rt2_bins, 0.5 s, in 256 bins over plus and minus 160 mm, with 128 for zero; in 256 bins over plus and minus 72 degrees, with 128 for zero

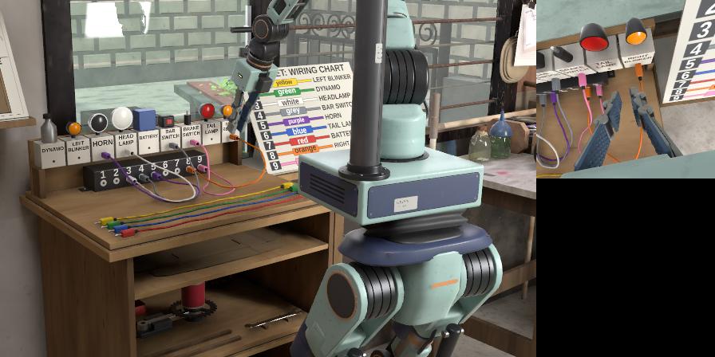R 614 50 148, 42 11 -90, 27 -96 0, 19. Camera -1146 883 530, 85 -45 -26, -46 -89 1

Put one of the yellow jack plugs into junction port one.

0 67 220 120 128 128 174 220
